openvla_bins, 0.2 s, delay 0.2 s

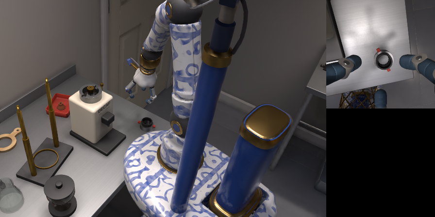R -88 -57 1377, -20 58 79, 94 -11 32, 58, tips 0 -37 146, 32 18 147, -32 19 147. Base. Camera 1073, 11 -74 -67

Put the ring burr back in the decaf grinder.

132 146 143 122 113 106 103 128 128 128 128 128 128 128 128 128 128 128 128
